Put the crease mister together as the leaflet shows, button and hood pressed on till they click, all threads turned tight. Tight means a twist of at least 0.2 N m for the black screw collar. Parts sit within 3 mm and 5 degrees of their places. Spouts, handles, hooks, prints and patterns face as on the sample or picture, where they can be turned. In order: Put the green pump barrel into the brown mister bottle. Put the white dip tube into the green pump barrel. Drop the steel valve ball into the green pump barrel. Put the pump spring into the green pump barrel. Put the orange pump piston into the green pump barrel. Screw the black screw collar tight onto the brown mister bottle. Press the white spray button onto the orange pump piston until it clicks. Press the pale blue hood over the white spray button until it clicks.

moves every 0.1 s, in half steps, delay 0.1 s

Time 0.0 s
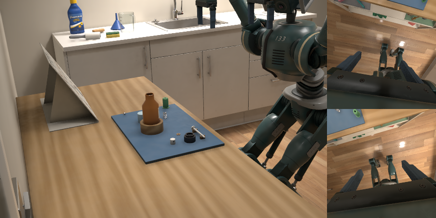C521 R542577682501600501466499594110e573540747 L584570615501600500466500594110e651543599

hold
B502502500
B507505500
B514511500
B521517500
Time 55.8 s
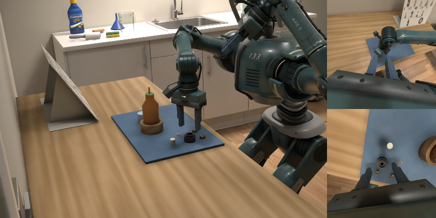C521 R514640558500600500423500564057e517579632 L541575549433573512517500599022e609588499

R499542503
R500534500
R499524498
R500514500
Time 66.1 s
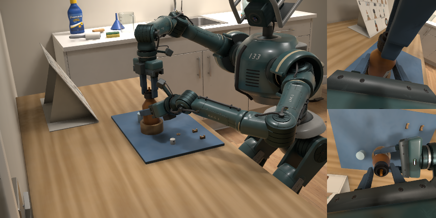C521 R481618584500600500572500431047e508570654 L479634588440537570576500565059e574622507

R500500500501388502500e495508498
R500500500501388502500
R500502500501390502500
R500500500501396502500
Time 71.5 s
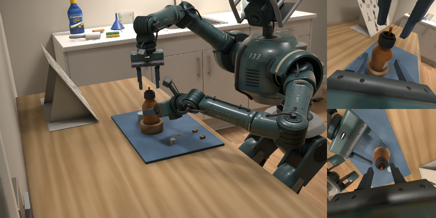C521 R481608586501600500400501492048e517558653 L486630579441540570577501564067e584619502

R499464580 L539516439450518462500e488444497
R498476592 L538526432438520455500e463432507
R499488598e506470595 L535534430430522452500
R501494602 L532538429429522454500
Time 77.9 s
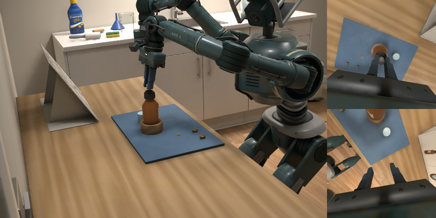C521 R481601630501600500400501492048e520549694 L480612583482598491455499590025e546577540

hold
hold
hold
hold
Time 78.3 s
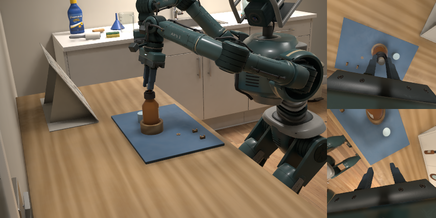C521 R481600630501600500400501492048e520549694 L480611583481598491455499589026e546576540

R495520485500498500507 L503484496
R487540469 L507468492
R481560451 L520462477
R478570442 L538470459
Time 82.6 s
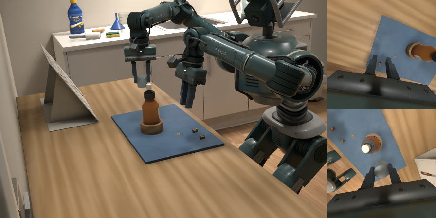C521 R476605596499600500400499494036e515557658 L511617549482598491455500589026e576585507

R528474438 L500500500
R520498450
R511508472
hold
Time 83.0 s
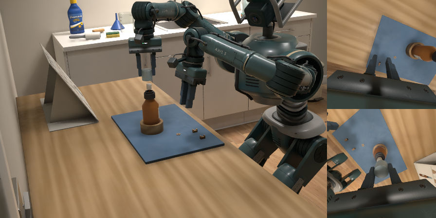C521 R481600584499600500400499494036e518560648 L511617549482598491455500589026e576585507

hold
R500500500
R499502498
R500510500499500498500
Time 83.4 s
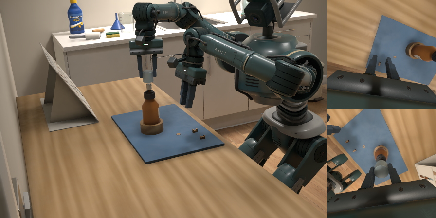C521 R481601584499600500400499494036e518560648 L511617549482598491455500589026e576585507

R500520500
R502530499e498496510
R502538499
R501536502498500501500
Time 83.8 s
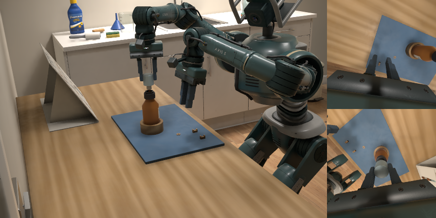C521 R481606583500600500400500494036e517560649 L511617549482598491455500589026e576585507

R498530501
R500524500
R502522499
R500522500
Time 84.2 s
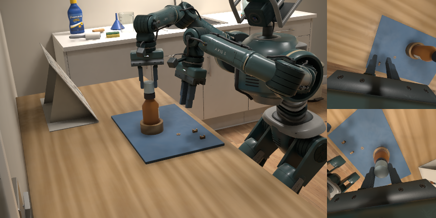C521 R481611584500600499400500495036e516560651 L511617549482598491455500589026e576585507

R500530500
R500534500
R499538498
R500540500
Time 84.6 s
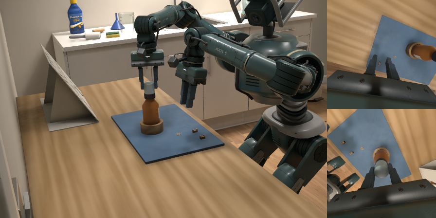C521 R481611584499600498400499495036e516560652 L511617550482598491455500589026e576585507

hold
R500538500
hold
R500534500
R500520500
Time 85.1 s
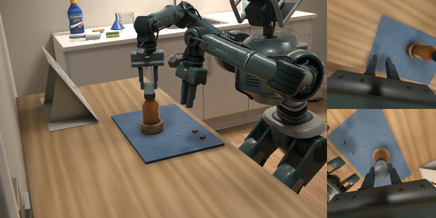C521 R481612584499600497400499495036e515560652 L511617550482598491455500589026e576585507

R500504500504498498510
R500500500504498498509
hold
hold
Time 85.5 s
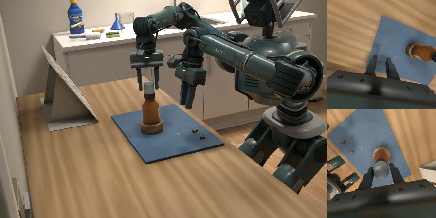C521 R481612584500600499400500494045e516561651 L511617549482598491455500589026e576585507

hold
hold
R500484500
R502466504500500500515
R507452519
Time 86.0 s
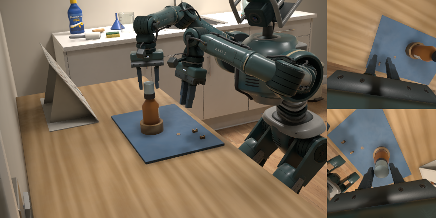C521 R481609584500600499400500494046e516560651 L511617549482598491455500589026e576585507

R514446538
R523442560
R529444577
R532446584
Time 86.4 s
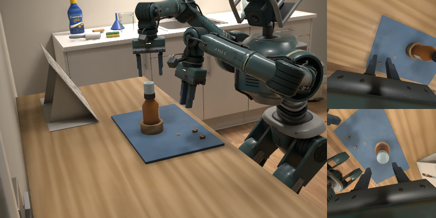C521 R485598593500600499400500494060e519551663 L511617549482598491455500589026e576585507

R532448584
R528456571
R521466557
R510482531
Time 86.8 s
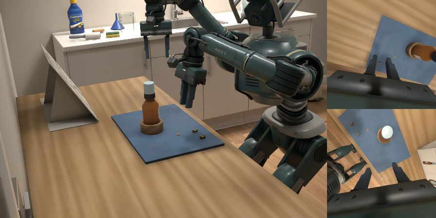C521 R491588609500600499400500494060e523545678 L511617550482598491455500589026e576585507

R503494512
hold
hold
hold
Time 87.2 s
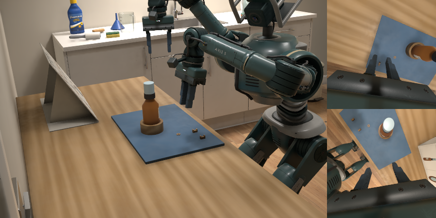C521 R492587612500600499400500494060e523545680 L511617549482598491455500589026e576585507

hold
hold
hold
hold
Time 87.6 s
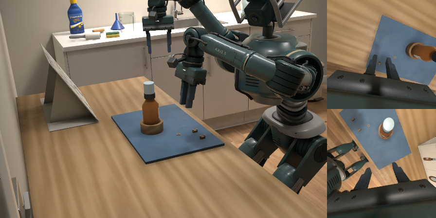C521 R492587612500600499400500494060e523545679 L511617549482598491455500589026e576585507

hold
hold
hold
hold
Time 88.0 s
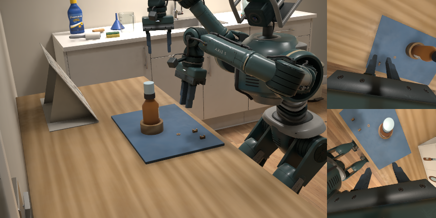C521 R492587612500600499400500494060e523545679 L511617549482598491455500589026e576585507

done
